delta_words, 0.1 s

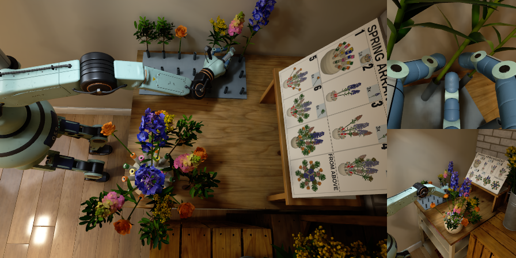R 185 871 640, 59 12 80, 80 3 -60, 18, tips 0 -16 146, 15 9 147, -14 9 146. Base. Camera 955, 4 95 32, 100 -4 0

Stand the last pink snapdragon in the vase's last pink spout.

R left 1 away 1 close 1t500501500i500500500m500500500 B500500500
